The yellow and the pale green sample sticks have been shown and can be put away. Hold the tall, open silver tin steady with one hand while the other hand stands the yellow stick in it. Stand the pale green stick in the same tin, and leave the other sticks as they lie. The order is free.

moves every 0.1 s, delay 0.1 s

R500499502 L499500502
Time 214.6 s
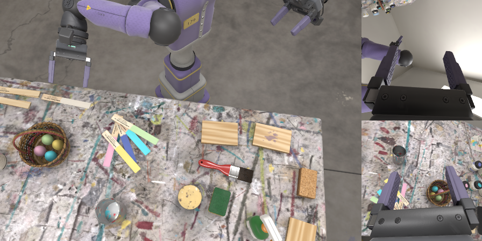C568 R428653334485547413408461495068e488631362 L566651376432540439545457422068e592677438

R500501501 L499502502
R499507501e502513496 L500507501e501506500
R499514502e501523494 L500514501e501512500
R500520501e501527494 L500519501e501519500
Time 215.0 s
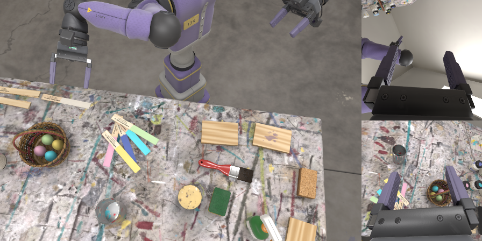C568 R428656334485547413408461495068e488636361 L566655376431540439545457421068e592680439

R500524501e501528493 L500524501e501522502
R499524502e501526494 L499524502e501522502
R499521502e501524496 L499521502e501520500
R499519502e502524497 L499519502e501519498
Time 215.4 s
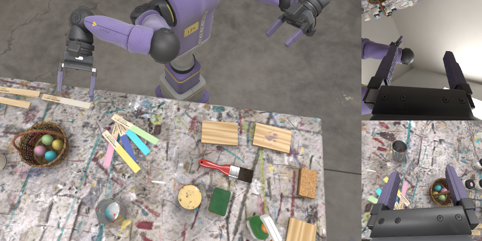C568 R428666334485547413408461495068e487644359 L566664376432540439545457421068e593687440

R500520501e502525497 L500520502e501520498
R500519501e502524497 L500520501e501520498
R500519502e502524496 L499519501e501520498
R499519502e501523496 L499519502e501519499
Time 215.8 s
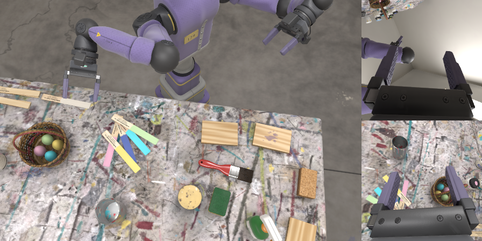C568 R428675334485547413408461494068e487654357 L566673376432540439545457421068e594697440

R499518501e502522497 L500518502e501518499
R499518502e502523497 L499518502e501519498
R500516502e501523497 L499516502e502518497
R499510502e501518498 L499510502e501513496
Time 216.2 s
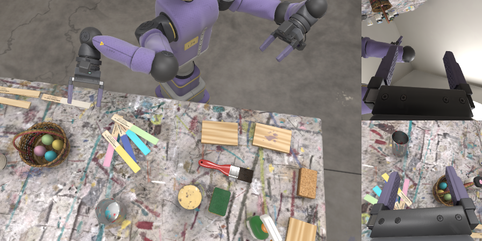C568 R428684334485547413408461494068e486666356 L566683376432540439545457422068e595707440

Re501509499 Le501505497
hold
hold
hold
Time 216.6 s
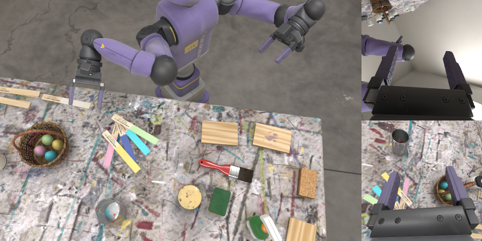C568 R428685334485547413408461494068e485668355 L566683376432540439545457421068e595708440

R499501501500500500478
R495506500500498499500e498497501
R490513500501497498500e490490505
R482523499502494496500e478483508
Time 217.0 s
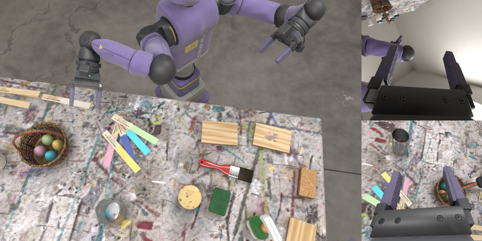C568 R426688334488548413408463492047e483666356 L566683376431540439545457421068e595708440

R476531498502491495500e463482509
R473537498503490494500e455494504
R473541498504490494500
R476544499504489494500
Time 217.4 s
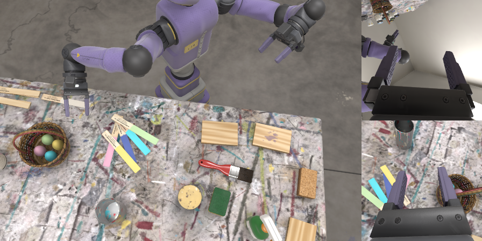C568 R416702332503551414407470479046e468661359 L566683377431540439545457421068e595708440

R480545501504488494500
R486547504505488495500
R491549506506488495500
R498549508507488495500
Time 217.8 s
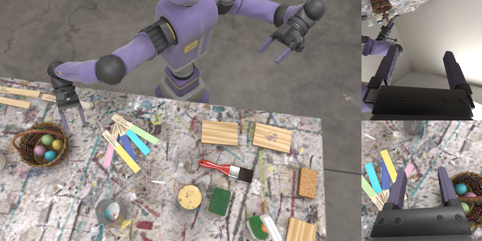C568 R408726332526557422411482457046e444675358 L566683376432540439545457421068e595708440

R505549510507488495500
R512548512507489496500
R516546514507489497500
R518543514507489498500
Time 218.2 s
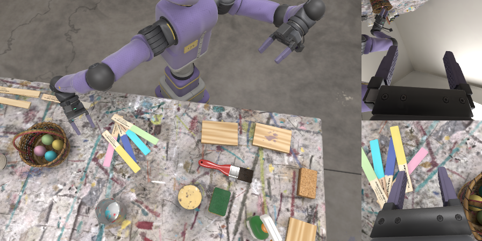C568 R411745336541562433419492443046e437683359 L566683376432540439545457421068e595708440

R519539513506490498500
R515528511505493498500
R510517508503496499500
R505508504502498500500
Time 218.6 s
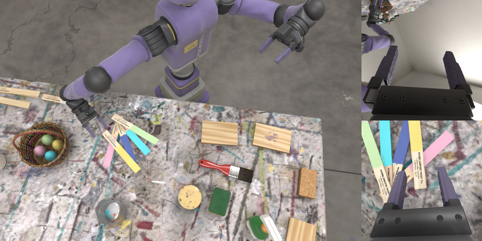C568 R419760340551565444427499432046e433690360 L566684376432540439545457421068e595708440

R502502502501499500500
hold
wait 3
R500498502
R500498503
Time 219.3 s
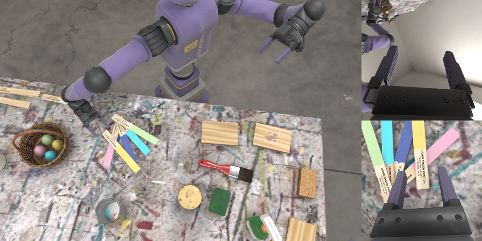C568 R420762341552566445428500431046e433691360 L566684376432540439545457421068e595708440

hold
hold
hold
R500504502500500500494
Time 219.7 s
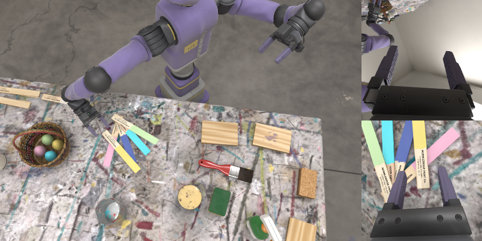C568 R419762341552566445427500431046e433691360 L566684376432540439545457421068e595708440

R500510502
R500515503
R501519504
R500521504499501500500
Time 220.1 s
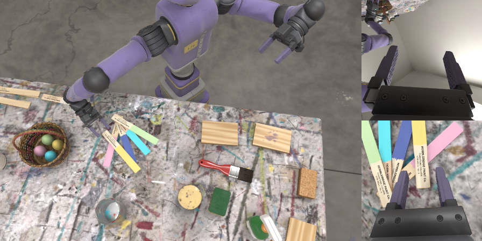C568 R420768342552566445428500431040e430694362 L566684376432540439545457421068e595708440

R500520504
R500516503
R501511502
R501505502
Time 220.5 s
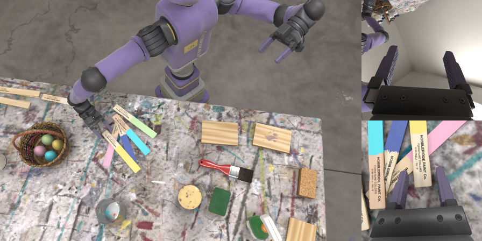C568 R420776343552565444427500432040e427699365 L566684376432540439545457421068e595708440

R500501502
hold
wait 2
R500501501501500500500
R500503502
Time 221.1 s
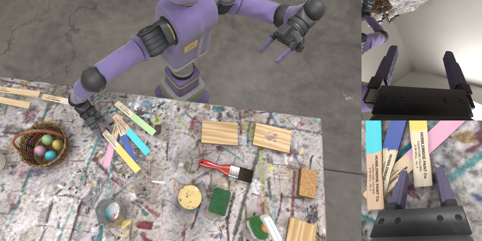C568 R420777343552566445427500432040e426700366 L566684376432540439545457421068e595708440

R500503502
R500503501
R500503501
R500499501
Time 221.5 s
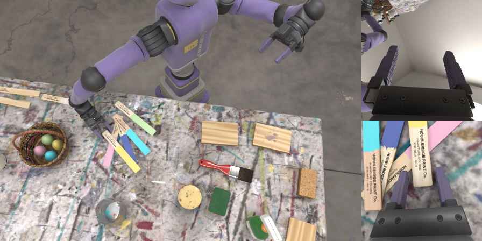C568 R420778343552566445427500432040e426701367 L566683376432540439545457421068e595708440

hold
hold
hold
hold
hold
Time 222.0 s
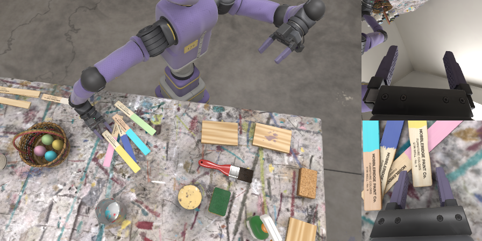C568 R419778343552566445427500432040e426701367 L566684376432540439545457421068e595708440

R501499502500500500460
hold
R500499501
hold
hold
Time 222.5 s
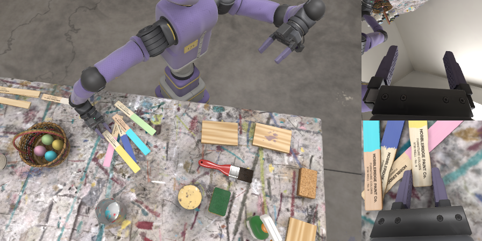C568 R420778343552566445427500432028e426701366 L566684376432540439545457421068e595708440

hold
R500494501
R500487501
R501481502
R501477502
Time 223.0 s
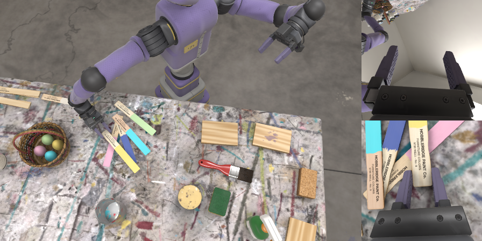C568 R419776343551566445427500432028e427699365 L566684376432540439545457421068e595708440

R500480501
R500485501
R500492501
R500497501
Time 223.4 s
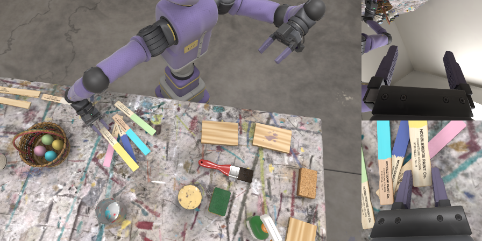C568 R420767343551566445427500432028e430693362 L566684376432540439545457421068e595708440

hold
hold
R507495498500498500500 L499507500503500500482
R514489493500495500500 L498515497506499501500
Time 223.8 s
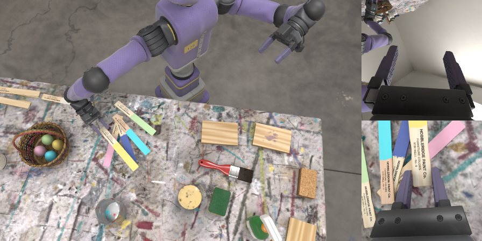C568 R420767343552566445427500431028e430693362 L566684376432541439545458421068e595708440

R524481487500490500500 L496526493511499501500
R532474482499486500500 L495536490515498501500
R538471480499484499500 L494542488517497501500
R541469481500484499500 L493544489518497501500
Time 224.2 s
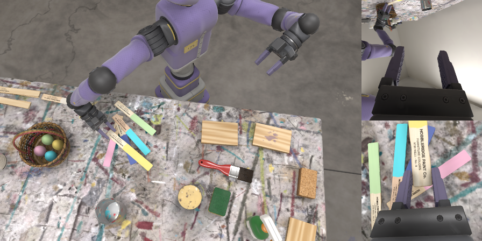C568 R432758336560566454440500420028e438686357 L564697372432550446547474416050e594711439

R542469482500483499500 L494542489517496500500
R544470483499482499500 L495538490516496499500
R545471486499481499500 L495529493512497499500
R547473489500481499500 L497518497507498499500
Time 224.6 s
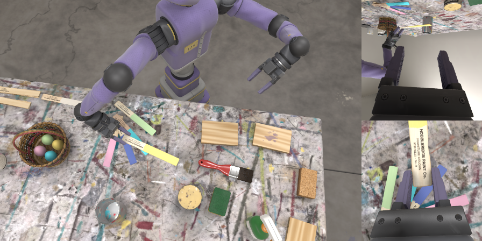C568 R453743327571566474466500406028e456673353 L561717366435563458552498415050e591716434

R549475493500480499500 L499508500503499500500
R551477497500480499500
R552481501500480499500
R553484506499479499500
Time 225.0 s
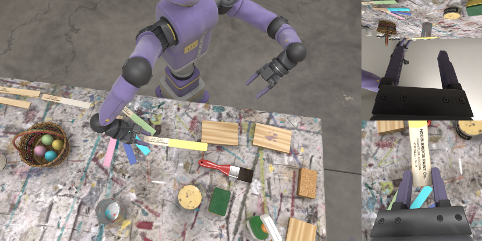C568 R476734325575566497496500400028e471666355 L561719365435564459553500415050e591716434

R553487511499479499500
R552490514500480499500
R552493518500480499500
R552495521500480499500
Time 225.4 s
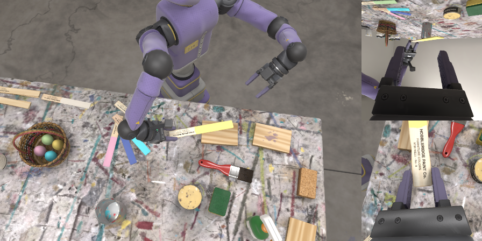C568 R499730330573565520527500404028e485663359 L561719365435564459553500415050e591716434

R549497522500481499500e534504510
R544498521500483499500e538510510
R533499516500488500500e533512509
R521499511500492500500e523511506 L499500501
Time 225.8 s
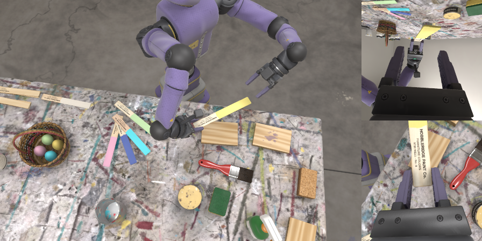C568 R518730339566565538550500413028e500665364 L561719365435564459553500415050e591716434

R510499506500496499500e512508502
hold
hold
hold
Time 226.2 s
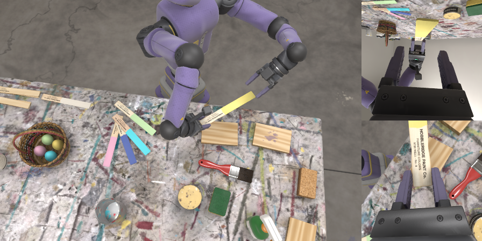C568 R521730340565565540553500415028e503667366 L561719365435564459553500415050e591716434

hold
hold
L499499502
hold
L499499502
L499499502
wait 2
